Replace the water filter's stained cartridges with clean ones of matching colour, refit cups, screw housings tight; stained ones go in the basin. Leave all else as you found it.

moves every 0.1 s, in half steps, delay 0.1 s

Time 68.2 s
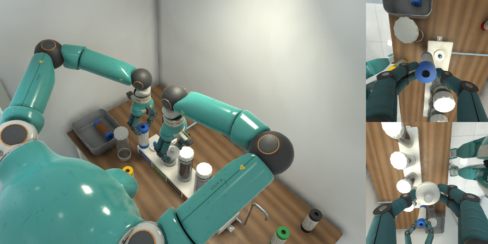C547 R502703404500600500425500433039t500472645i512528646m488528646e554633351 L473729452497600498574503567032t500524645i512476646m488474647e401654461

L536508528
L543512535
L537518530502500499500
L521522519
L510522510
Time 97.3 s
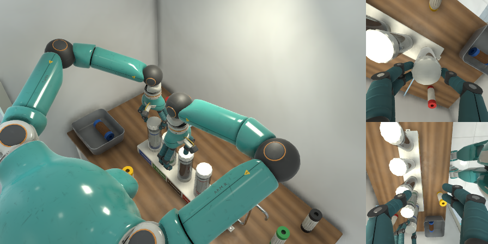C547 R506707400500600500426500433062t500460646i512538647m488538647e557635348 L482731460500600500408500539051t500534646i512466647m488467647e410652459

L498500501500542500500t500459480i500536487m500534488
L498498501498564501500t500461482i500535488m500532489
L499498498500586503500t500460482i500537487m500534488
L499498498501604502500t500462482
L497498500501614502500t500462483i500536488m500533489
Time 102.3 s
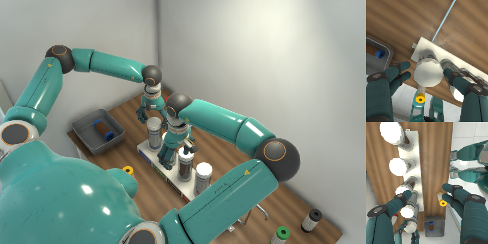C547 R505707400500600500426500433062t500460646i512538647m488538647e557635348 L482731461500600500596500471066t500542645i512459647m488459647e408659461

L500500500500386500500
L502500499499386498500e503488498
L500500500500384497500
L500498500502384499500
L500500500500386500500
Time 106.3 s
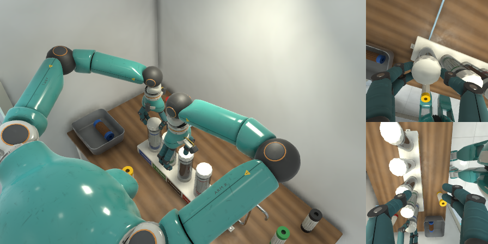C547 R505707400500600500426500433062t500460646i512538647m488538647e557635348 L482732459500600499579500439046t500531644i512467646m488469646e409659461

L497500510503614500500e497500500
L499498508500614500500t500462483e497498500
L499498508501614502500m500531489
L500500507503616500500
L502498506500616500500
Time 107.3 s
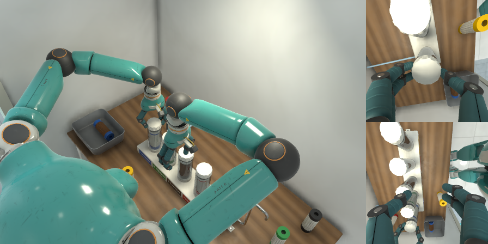C547 R505707400500600500426500433062t500460646i512538647m488538647e557635348 L482732460500600500406500465046t500532644i512467646m488469646e408662461

L501498502501542502500
hold
L500498500500502500500
hold
Lt500470490i500526493m500524493
L500498500500498500500t500490498i500509499m500508499
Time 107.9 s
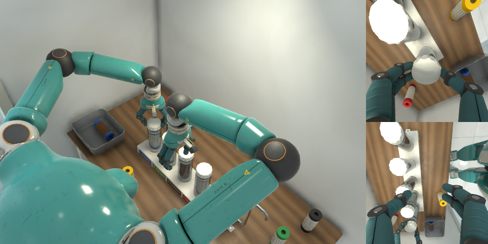C547 R505707400500600500426500433062t500460646i512538647m488538647e557635348 L482732460500600500400500491046t500532644i512467646m488469646e408662461

L500498500500496500500t500501500i500499500m500499500
L499498498500492500500t500502500i500498500m500498500
L499500498500484500500t500503500i500497500m500497500
L500500500500462500500t500503500i500496500m500497500
L500500500500436500500t500508500i500493500m500493500
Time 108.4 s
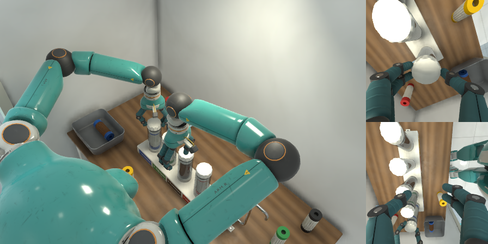C547 R506707400500600500426500433062t500460646i512538647m488538647e557635348 L482732460500600500401500484052t500535645i512464647m488466647e408662461

L500500500500414500500i500496500
L500500500500400500500t500505501e500492500
L500500500500394497500
L500500500502392499500
L500498500500392500500
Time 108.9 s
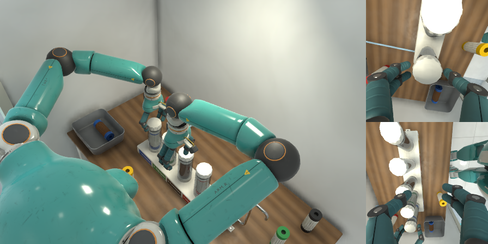C547 R506707400500600500426500433062t500460646i512538647m488538647e557635348 L482732460500600500444500417066t500542645i512459647m488459647e408661461

L500500500499392498500
L500500500502392499500e499490498
L499500498502390499500
L500500500500392500500
L500502500499396498500
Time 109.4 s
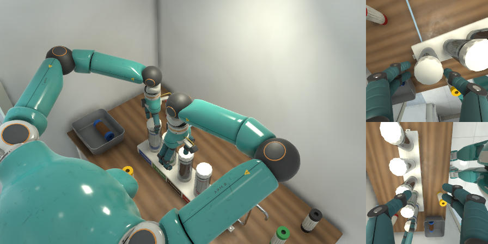C547 R505706400500600500426500433062t500460646i512538647m488538647e557635348 L482732460500600501542501409066t500542646i512459647m488459647e408660461

L500500500502410499500
L500498500502430499500
L500500500500462500500
L500500500500488500500
L500500500500498500500
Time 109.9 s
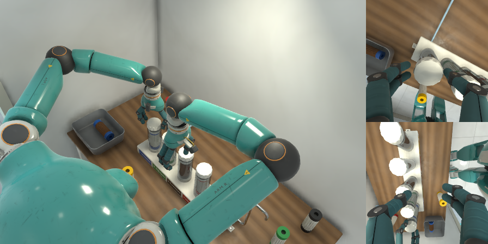C547 R505707400500600500426500433062t500460646i512538647m488538647e557635348 L482732460500600500592500460066t500542646i512459647m488459647e408659461

hold
Lt500496500i500504500m500504500
L502500499500502500500t500488500i500512500m500512500
L503500498t500488500m500512500
L503500498500504500500t500496499i500503499m500503499
L502500499500506500500t500484495i500510497m500509497
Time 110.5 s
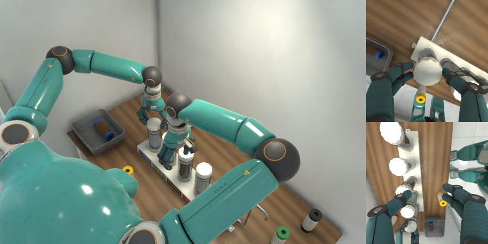C547 R505707400500600500426500433062t500460646i512538647m488538647e557635348 L482732460500600500592500460051t500536646i512467647m488467647e409660461

L502500499500512500500t500468488i500522493m500522493
L500500500500522500500t500458480i500532489m500532489
L500500500500542500500e499496498
L500498500500562500500t500456479i500536487m500536487
L500498500498578501500t500457480
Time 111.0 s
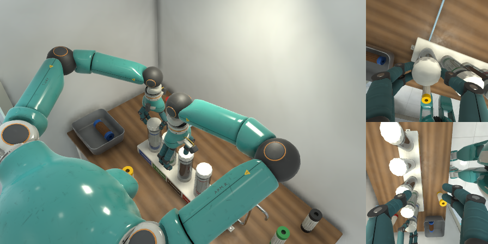C547 R506707400500600500426500433062t500460646i512538647m488538647e557635348 L483732460500600500582500443047t500532644i512468646m488468645e409660461

L498500501498588501500t500458480m500536488
L498500501500592500500i500535487m500535488
L500500500500594500500
L500500500498594501500t500459481i500534488m500534488
L501500502498592501500e500498500
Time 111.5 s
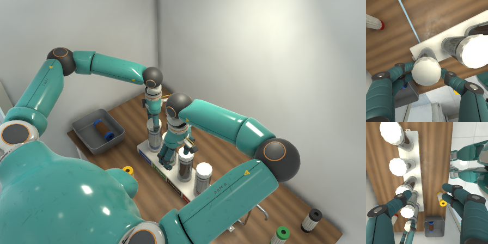C547 R505707400500600500426500433062t500460646i512538647m488538647e557635348 L483732459500600500515500401046t500532644i512469646m488468646e409661461

L501500502500580500500
L501498502500568500500t500460482i500533489m500533489
L501498502498554501500
L501498502498542501500
L501498502500532500500
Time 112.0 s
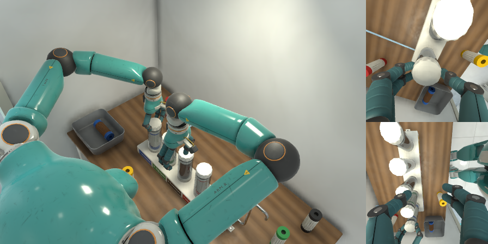C547 R505707400500600500426500433062t500460646i512538647m488538647e557635348 L483732459500600500448500415046t500532644i512469646m488469646e409661461

L501498502500522500500
L501498502500514500500
L500500500500498500500
hold
hold
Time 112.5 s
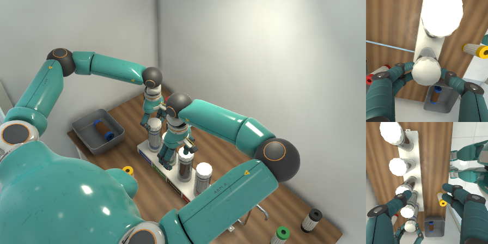C547 R505707400500600500426500433062t500460646i512538647m488538647e557635348 L482732459500600501439501421046t500532644i512468646m488469646e408662461

hold
hold
R512502499500498500500i500501500m500501500 Lt500471490i500524494m500524494
R529504496499496498500 Lt500491498i500507499m500507499
R556510491499494496500 L501500502500502500500t500501500i500499500m500499500
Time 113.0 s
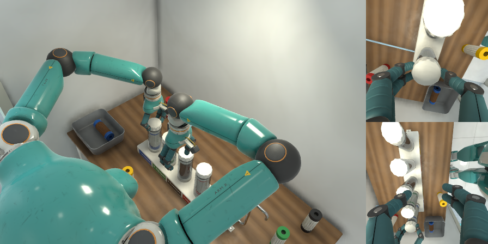C547 R507707400500600500426500432062t500460646i512539647m488539647e557635348 L482732459500600501439501421047t500532644i512468646m488468646e408662461

R576512488499492496500 Lt500502500i500498500m500498500
R590514483498490494500 L500500500t500502500i500497500m500497500
R599516482498488494500 L500496500t500503500i500495500m500495500
R601518482498488494500 L499484498t500509500i500491500m500490500
R601516482498488494500 L499472498500494500500m500492500
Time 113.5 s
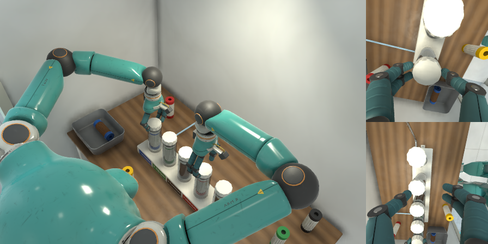C547 R530711396504600498433502426062t500460646i512539647m488539647e565639336 L483731460500600501439500421056t500537645i512464646m488464646e408661461

R600516483498488494500e514508455 L498462494500462500500t500506500
R600516483497488492500 L494460489500428500500t500502501
R601516485497488492500 L491462484499406498500
R601518482498488494500 L489464481499394498500
R601518482498488494500 L485466476499390498500e486470495
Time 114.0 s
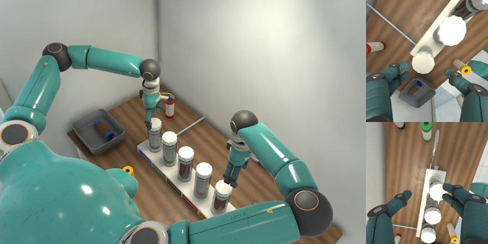C547 R558715391510599496442503419062t500460646i512539647m488539647e569643323 L481721457500600500491500400069t500544645i512458646m488458646e407656461

R600516483497488492500 L484470472500390500500e486468495
R600516483495488494500 L484472472500388500500e486472495
R600520483495488494500 L483476473499388498500e485474496
R598524485498488494500 L484472472500388497500
R594534483498488494500 L482474469500388500500
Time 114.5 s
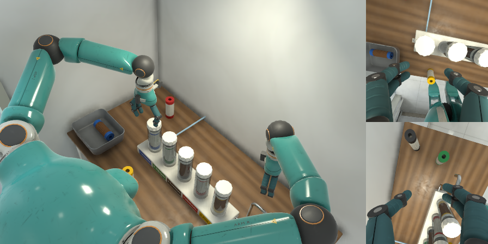C547 R586720386515599494452503412062t500460646i512539647m488539647e571647317 L477713450501600500582500443069t500544646i512458646m488458646e402648459

R594536483497488492500 L483472470500388500500
R594540485495488494500 L483474473499388498500e487470490
R592542487496488495500 L483478473499394498500e487470490
R589542486496488495500 L487478475499404498500e490474490
R585544484495488494500 L489486481498428501500e492482493
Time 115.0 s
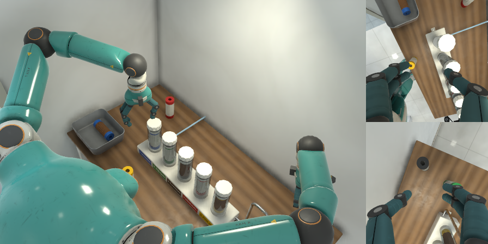C547 R612731381520598493462501407062t500460646i512539647m488539647e573654318 L472706442501600501591499541069t500544646i512458646m488458646e399641457

R578536487498490494500 L494488489498456501500
R554526490499492496500 L496496495500480500500
R532516496498496497500 L499500498500494500500
R514506499
hold
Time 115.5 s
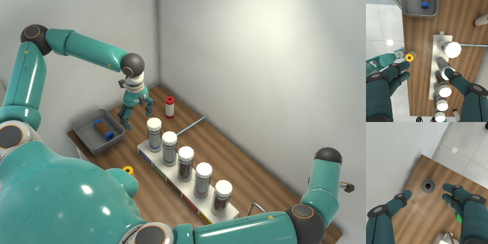C547 R628738379524597492469499405062t500460646i512539647m488539647e573662324 L471704439500600500576500565069t500544646i512458646m488458646e397638456

hold
R502508499
R502522499t500507499i500495499m500495499
R503542498t500502500i500497500m500498500
R503554498t500509499i500493499m500493499
R503556498t500499500i500500501m500500501
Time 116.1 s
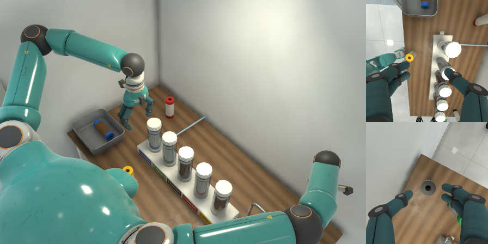C547 R628743378524597491469500405056t500464645i512536646m488537646e573665325 L470704439500600500576500565069t500544646i512458646m488458646e398638456

R502546499i500501500m500501500
R502534499
R499524498m500501500
hold
hold
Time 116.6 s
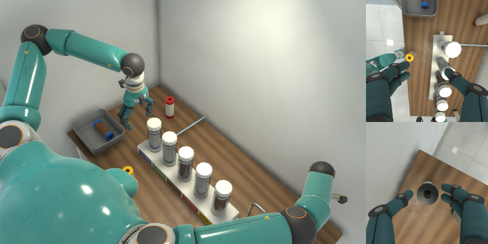C547 R629755378524597492469500405056t500463645i512536647m488537647e572671327 L471704439500600500576500565069t500544646i512458646m488458646e398638456

R500500500
hold
Rt500504500i500496500m500496500
Rt500512500i500488500m500488500
Rm500488500
Rt500511500i500488500m500488500
Rt500510497i500492498m500492498
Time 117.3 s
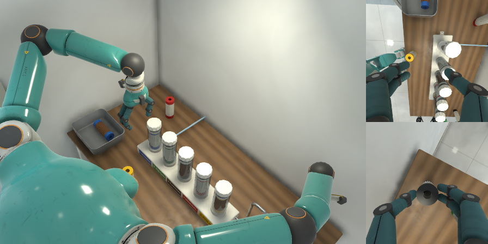C547 R629755378524597492469500405038t500472645i512527647m488527647e572671327 L471704439500600500576500565069t500544646i512458646m488458646e398638456

Rt500526489i500481493m500480493
R500498500t500540478i500470487m500469486
R500486500i500470487
R497470500500498500500t500539479i500469487m500468486
R484450502500494500500t500538480
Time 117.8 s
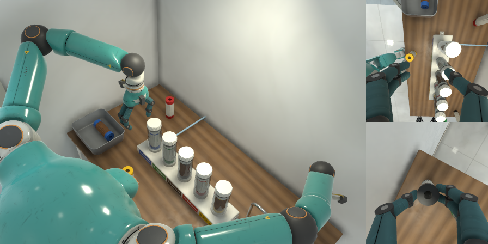C547 R629753378524597492469500405032t500476644i512525646m488525646e573671327 L471704439500600500576500565069t500544646i512458646m488458646e398638456

R468432504501488502500e503446468
R449424505501486502500
R435422506500484503500
R429424505500482503500
R428422506500482503500
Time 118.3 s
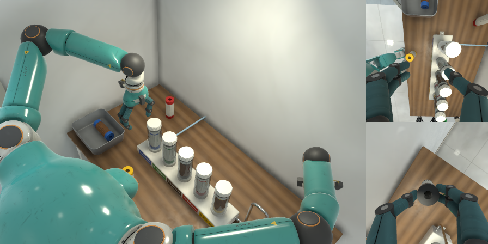C547 R616734379524597495481500402032t500476644i512525646m488525646e573658318 L471704439500600500576500565069t500544646i512458646m488458646e398638456

R426424508500482503500
R426424508500482503500
R426424505498484501500
R426422505500484500500
R428426506500482503500
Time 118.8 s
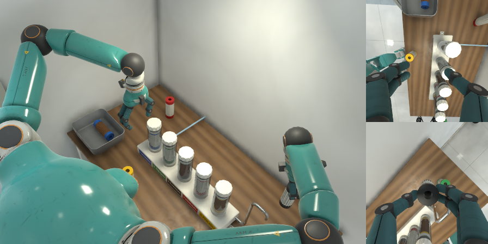C547 R596713381524597499497499400032t500476644i512525646m488525646e571647309 L471704439500600500576500565069t500544646i512458646m488458646e398638456

R428430506500484503500e490468493
R426446508500484503500e490470497
R424464509500486503500
R413482510500484500500
R401492511500484500500
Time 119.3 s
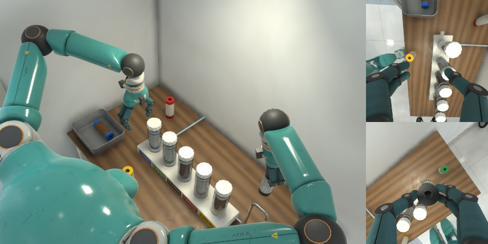C547 R575699383522597503512500401032t500476644i512525646m488525646e569640307 L470704439500600500576500565069t500544646i512458646m488458646e398638456

R394500511500484503500
R394502514501482502500
R396504515500482500500e491480542
R396504515500482500500
R396506515500482500500
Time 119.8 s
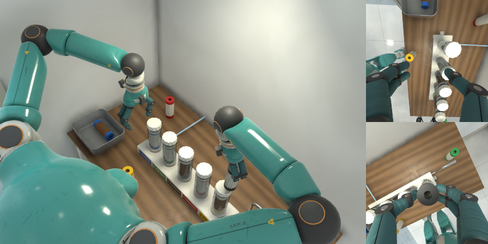C547 R546699387522597507529500404032t500476644i512525646m488525646e567636315 L471704439500600500576500565069t500544646i512458646m488458646e398638456

R402514513500484503500
R424522512501486502500
R446536510500488500500
R452558508500488500500
R450576510500486500500e492528560
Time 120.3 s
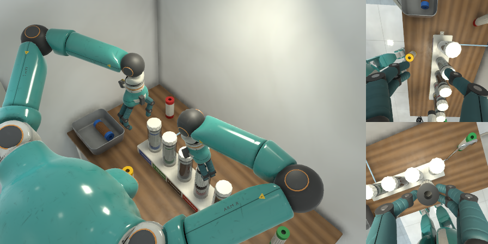C547 R524706390521597510542500409032t500476644i512525646m488525646e564635331 L471704439500600500576500565069t500544646i512458646m488458646e398638456

R447586512500484500500e488534568
R445586513503482500500e482540570
R442586513503482500500
R442588513502482499500t500537481
R447590516502482499500
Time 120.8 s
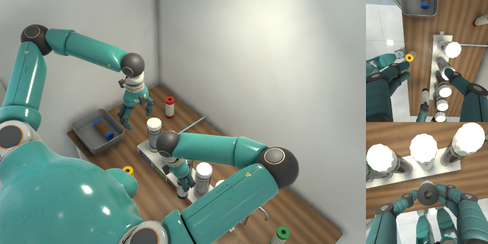C547 R509730394520597514556500417032t500476644i512525646m488525646e560645350 L471704439500600500576500565069t500544646i512458646m488458646e398638456

R451588518502484499500
R462580516500486500500
R474568509500488500500
R488550504502492499500e486532518
R497532502
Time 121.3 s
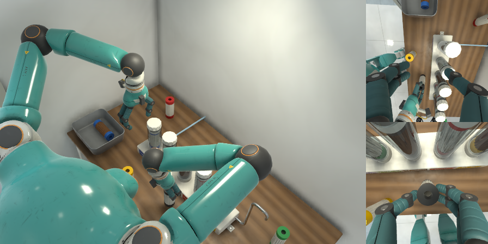C547 R499751397519597517567500425032t500476644i512525646m488525646e553663366 L471704439500600500576500565069t500544646i512458646m488458646e398638456

R498520501500500500500
R500516500
R500508500
hold
R499502498
hold
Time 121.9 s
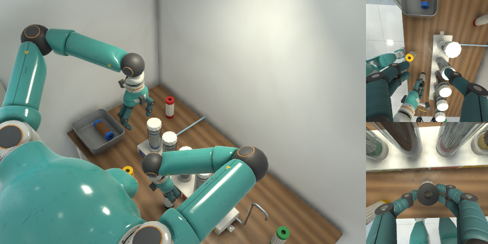C547 R499756398519597517567500426032t500476644i512525646m488525646e551666367 L471704439500600500576500565069t500544646i512458646m488458646e398638456

Rt500529487i500476491m500475491 L500500500500502500500t500502500i500498501m500498501
Rt500510497i500491498m500491498 L506500498500514500500
Rt500499500i500501500m500501500 L512502496500532500500i500498500m500498500
R500502500500498500500t500498500i500502500m500502500 L522508493500560500500
R500500500t500498500i500503500m500503500 L533510491500586500500
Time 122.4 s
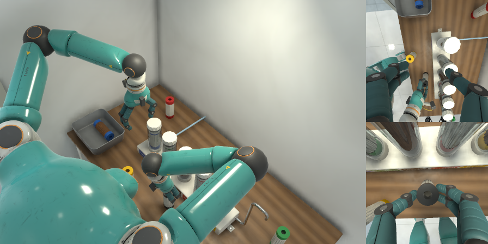C547 R499756398519597517567500426036t500473644i512526646m488526646e551666367 L472705439500600500586500551073t500546646i512456647m488456647e399639456

R502500499500498500500t500497500i500504500m500504500 L540512487501600502500
R502496499t500487501i500513500m500513500 L542512486501608502500e546516501
R500486500t500484501i500515500m500515500 L542512486500612500500e544516499
R502470499501502502500m500512500 L542512486498612501500e544518499
R510450497501516504500 L540514487498612501500e546522498
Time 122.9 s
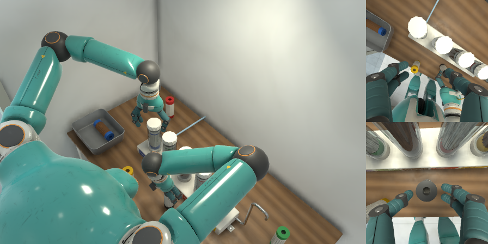C547 R499753398519597518568500427061t500460645i512539646m488539647e551665367 L483708435500600500590500456073t500546646i512455646m488455646e410644457

R521430495502532509500 L542512486500612500500
R539422489502546513500 L544510485500612500500
R556422481502554516500e548448420 L542514486501612502500
R566424478502558516500e545448409 L542514486500612500500
R569424479501560514500 L542512486500612500500
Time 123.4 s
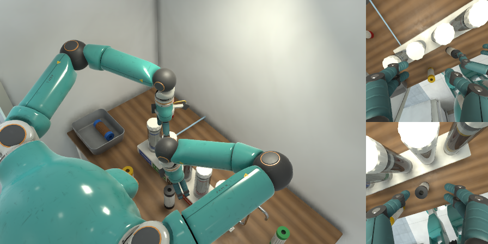C547 R509734394514598513535508407069t500456645i512543646m488543646e560654354 L495712431499600500505500400073t500546646i512455646m488455646e423650456

R575432477500560513500 L541514485500612500500
R583440474500560513500 L541514485500612500500
R587448470498562514500 L542512486501612502500e540512483
R590452471497562512500 L542512486501612502500e540510480
R590456471497560510500 L540512487500606500500e537512483
